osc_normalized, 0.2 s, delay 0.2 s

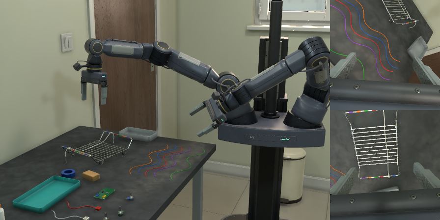R 328 -747 237, 8 -4 -100, -42 -91 0, 110. L 307 -307 152, 4 -81 -58, -77 -40 50, 110. Camera 1938 -66 677, -94 -21 -27, -22 98 -1

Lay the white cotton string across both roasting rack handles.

[-0.005, 0.002, 0.001, 0.004, 0.001, 0.004, -0.99, 0.000, 0.000, 0.000, 0.000, 0.000, 0.000, -1.00]
